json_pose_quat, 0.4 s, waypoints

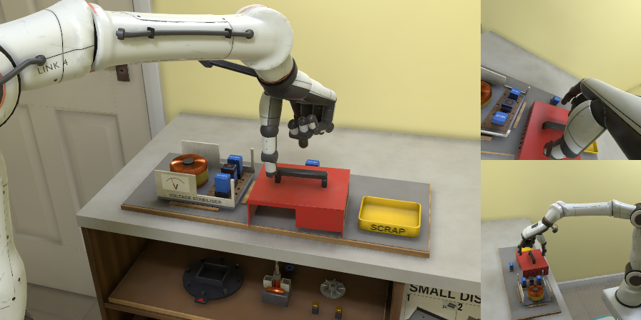R 575 -275 989, -1 1 -100, 95 -32 -1, 72, tips 21 3 176, 21 130 178, 9 62 106, -14 57 93, -30 56 85. Camera -299 -429 1462, 84 24 -48, 25 -97 -4
{"arm": {"position": [0.575, -0.275, 0.989], "rotation": [0.005, -0.811, -0.585, 0.001], "gripper": 0.072, "thumb": [0.021, 0.003, 0.176], "index": [0.021, 0.130, 0.178], "middle": [0.009, 0.062, 0.106], "ring": [-0.014, 0.057, 0.093], "little": [-0.030, 0.056, 0.085]}}

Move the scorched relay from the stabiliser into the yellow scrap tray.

{"arm": {"position": [0.585, -0.236, 0.990], "rotation": [0.003, -0.893, -0.450, 0.003], "gripper": 0.045, "thumb": [0.022, 0.023, 0.176], "index": [0.022, 0.111, 0.178], "ring": [-0.014, 0.057, 0.094]}}
